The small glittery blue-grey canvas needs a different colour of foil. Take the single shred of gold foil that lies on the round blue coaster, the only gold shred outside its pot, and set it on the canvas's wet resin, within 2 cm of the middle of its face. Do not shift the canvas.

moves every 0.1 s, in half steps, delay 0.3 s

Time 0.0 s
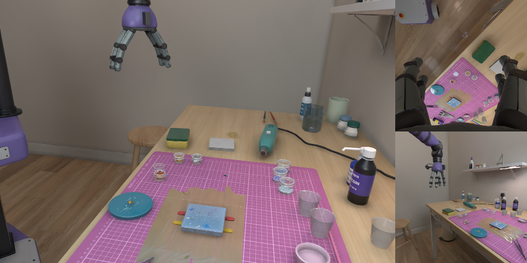C521 R462530466500600500583500555126t518426647i518574647m482574647r482426647e383453446

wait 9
R500500498
R501502492t500506500i500494500m500494500r500506500
R501504482500498500500t500512500i500489500m500489500r500511500
R503508468i500489500m500489500r500511500
R505512454498498500500t500509499i500489499m500489499r500511499
R507516442498498498500t500506500i500489500m500489500r500511500
R508522430500498498500t500505500i500489500m500489500r500511500
R509528416500496500500t500506500i500488500m500488500r500512500
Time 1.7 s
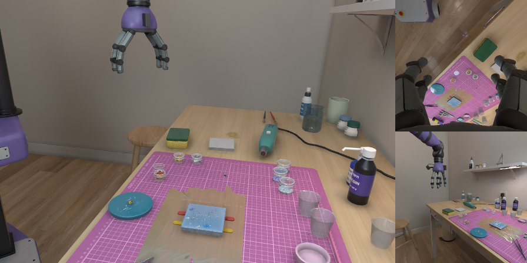C521 R462531462500600500583500556111t518437647i518564647m482564647r482436647e383453445

R510534408498496500500t500507500i500489499m500489499r500511499
R510536406t500508500i500489494m500489494r500511494
R510540408498496500500t500508500i500488488m500488488r500512488
R510544408t500508498i500487485m500487485r500513485
R509544410498496498500t500509495i500489489m500489489r500511489
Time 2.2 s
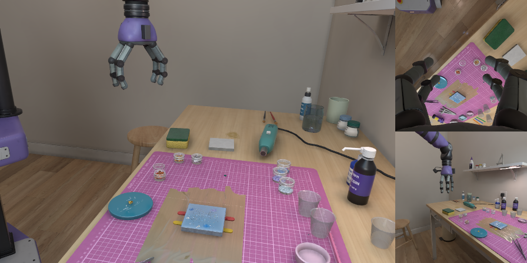C521 R465537443501600499581500558088t518445647i518549647m482549647r482451647e384454438

R507548410498496498500t500509491i500489494m500489494r500511494
R509550412t500510488i500490498m500490498r500510498
R511554415498498498500t500511489i500488500m500488500r500512500
R509556416498496498500t500510493i500495500m500495500r500505500
R508560420498496500500t500508496i500495500m500495500r500505500
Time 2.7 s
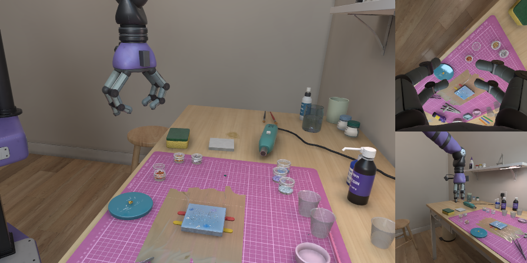C521 R467551415502600498579500561053t518460642i518529631m482529631r482471631e390458428

R507564424498496500500t500508499
R506566434t500507500
R506562446498498498500t500505500e526536474
R504556460498498498500t500505500e523532481
R504548472498498498500t500501499i500497499m500497499r500503499
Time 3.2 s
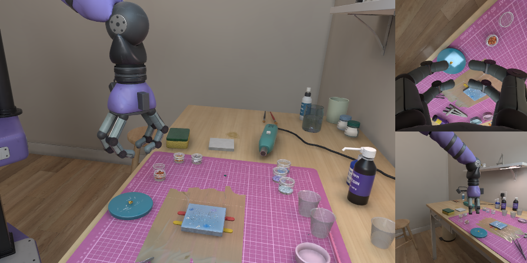C521 R470567392502600497577500564028t518475631i518519631m482519631r482481631e397467416

R501538480t500504498i500492497m500492497r500508497
R502530488498498500500t500501500i500499500m500499500r500501500
R501522494t500502501i500502501m500502501r500498501
R501516496
R498512498
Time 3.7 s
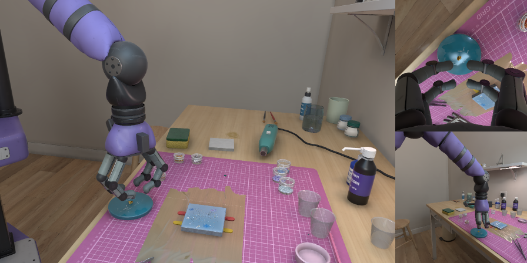C521 R471582382503600496576500565018t518481630i518515630m482515630r482485630e403476410

R498508500
R500502500
hold
hold
hold
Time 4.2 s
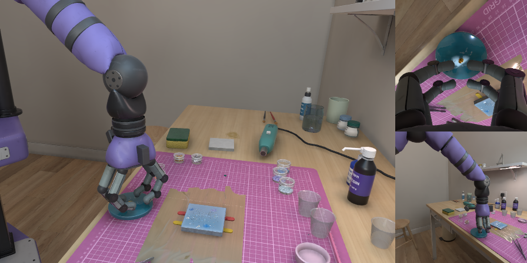C521 R471587381503600496575500566018t518483631i518517630m482517630r482483630e404478409

R500504502
R502508502
R502510500
R500508500
R500506500
R500504502
hold
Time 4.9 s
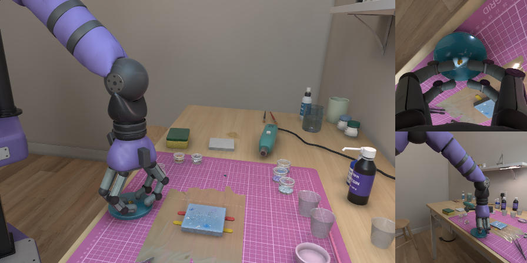C521 R472588381503600496575500566018t518483631i518517631m482517631r482483631e405479409

R498502500
Rt500503500i500497500m500497500r500503500
R500500500t500505500i500495500m500495500r500505500
hold
Rt500504500i500495500m500495500r500505500
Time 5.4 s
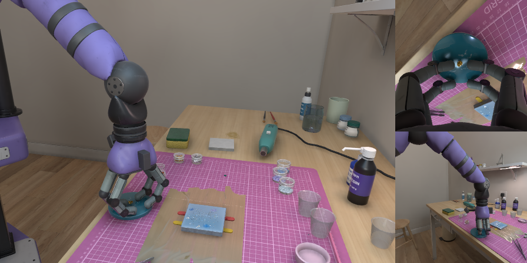C521 R471589381503600496575500566018t518483631i518517630m482517631r482483631e405480409

Rt500503500i500495500m500495500r500505500
Rt500503500i500495500m500495500r500505500
Rt500503500i500495500m500495500r500505500
Rt500501500i500498500m500495500r500505500
Rt500500499i500498499m500498499r500502499
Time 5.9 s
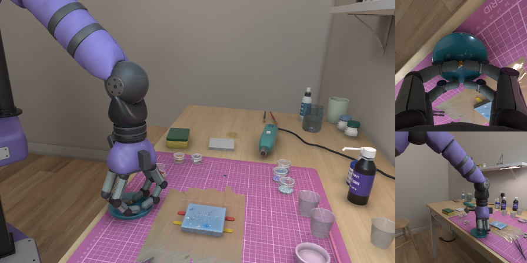C521 R472589381503600496575500566004t518490631i518510630m482510631r482490631e405480409

Rt500502498i500495497m500496497r500504497
hold
Rt500504498i500494497m500495497r500505497
Ri500495498
hold
hold
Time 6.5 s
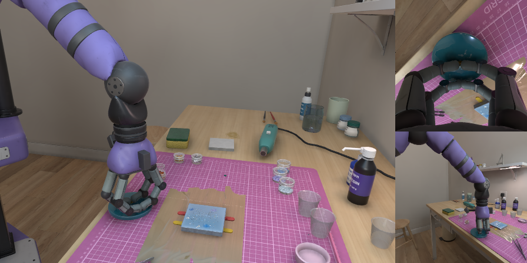C521 R472589381503600496575500566001t518490630i518507630m482506630r482494630e405480409

R500498500i500495497
R500494500
R500488500
R500482500
R500480500
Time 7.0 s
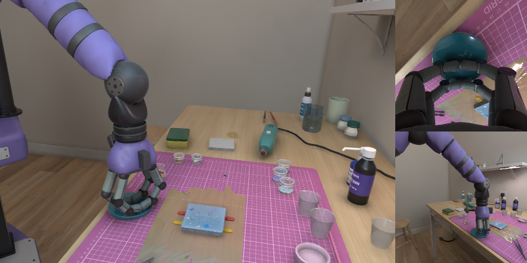C521 R472589381503600496575500566001t518491630i518507631m482506630r482494630e405480409

R500480500
R500488500
hold
hold
R509494497498496498500
